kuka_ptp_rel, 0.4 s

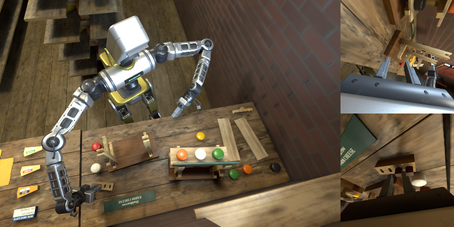R joints 86 64 -116 48 -48 85 20, 412 -494 71, -14 46 -88, -72 -65 -22, 24. L joints 80 73 -99 127 121 -30 35, 357 106 179, 14 -83 -53, 9 -53 85, 39. Torso joints 445. Base. Camera 667 -215 1119, -32 29 -90, 61 79 4

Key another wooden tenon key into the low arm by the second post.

R: PTP_REL {A1 0.53, A2 -2.11, A3 -1.23, A4 -0.48, A5 -2.78, A6 0.99, A7 1.37}
R: GRIP(24.0)
